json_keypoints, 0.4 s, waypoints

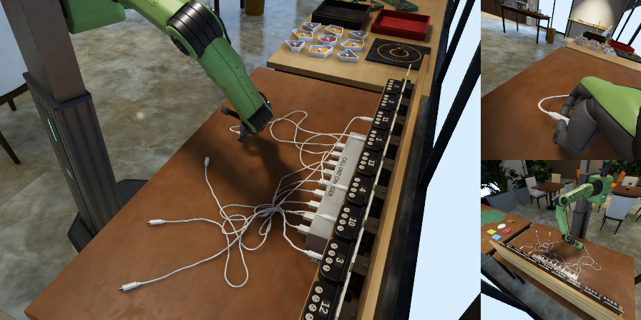R 267 -433 817, -11 33 -94, 89 45 6, 0, tips 17 36 105, 19 56 107, 6 45 63, -10 43 56. Base. Camera -367 -1137 1536, 50 57 -65, 75 -66 1
{"arm": {"points": [279.8, -472.8, 929.9, 258.0, -437.7, 816.8, 275.8, -428.6, 818.0], "thumb": [17.4, 36.1, 105.2], "index": [18.7, 55.9, 107.2], "middle": [6.5, 44.5, 62.7], "ring": [-10.0, 42.6, 55.9]}, "base": [0.0, 0.0, 0.000]}

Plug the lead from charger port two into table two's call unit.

{"arm": {"points": [277.0, -474.0, 925.2, 255.0, -441.6, 811.3, 273.0, -432.8, 812.1], "thumb": [20.2, 52.8, 95.3], "index": [22.3, 39.6, 96.6], "middle": [6.5, 44.5, 62.6], "ring": [-10.0, 42.6, 55.8]}}
